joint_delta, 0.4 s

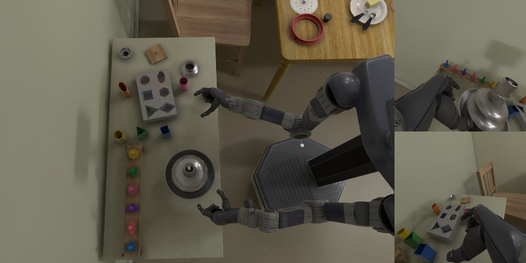R joints -7 12 25 115 152 68 -94, 513 -400 163, 80 -2 -61, -2 -100 0, 55, tips 15 -1 125, 15 95 126, 6 43 74, -10 40 66, -21 39 60. L joints -24 31 13 95 12 -66 49, 599 -19 197, 25 -77 -58, -95 -31 0, 51, tips 15 -2 125, 15 -92 125, 6 -43 74, -10 -40 66, -21 -39 60. Torso joints 522. Base. Camera 675 33 1499, -8 -24 -97, -95 31 1

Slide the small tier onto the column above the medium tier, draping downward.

R582505554444523432483501t501499500i501501500m500500500r500500500l500500500 L500500500500500500500501t500500500i499500500m500500500r500500500l500500499
